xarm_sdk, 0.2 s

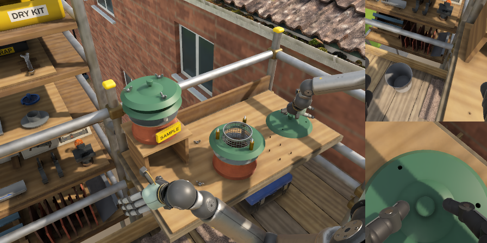R 635 -558 87, 36 -50 -79, -77 -64 5, 39, tips 0 -29 145, 23 103 129, 0 27 147, -23 102 129. L 641 400 279, 77 7 -64, 9 -100 0, 126, tips 0 76 145, 23 -74 146, 0 -74 147, -23 -74 146. Base. Camera 105 677 1052, 59 -51 -63, -68 -74 -4
right.set_servo_cartesian([635.3, -558.2, 87.1, 176.4, -38.0, -48.2])
right.set_gripper_position(262)
right.move_thumb(0.0, -29.2, 145.1)
right.move_index(23.0, 103.0, 128.8)
right.move_middle(0.0, 27.3, 146.6)
right.move_ring(-23.0, 102.3, 129.3)
left.set_servo_cartesian([641.4, 399.8, 279.5, -180.0, -50.4, 5.4])
left.set_gripper_position(850)
left.move_thumb(0.0, 76.0, 144.9)
left.move_index(23.0, -73.7, 146.5)
left.move_middle(0.0, -73.8, 146.6)
left.move_ring(-23.0, -74.0, 146.5)
base.move(0.0, 0.0, 0.0)

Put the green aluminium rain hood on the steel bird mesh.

right.set_servo_cartesian([635.4, -560.9, 72.6, 176.5, -38.1, -48.3])
right.set_gripper_position(241)
right.move_thumb(0.0, -27.2, 144.1)
right.move_index(23.0, 102.1, 129.6)
right.move_middle(0.0, 24.3, 145.6)
right.move_ring(-23.0, 103.3, 129.3)
left.set_servo_cartesian([641.0, 399.8, 279.6, -180.0, -50.5, 5.4])
left.move_thumb(0.0, 75.4, 144.8)
left.move_middle(0.0, -74.7, 146.2)
left.move_ring(-23.0, -73.7, 146.5)
base.move(-0.1, -0.1, 0.0)
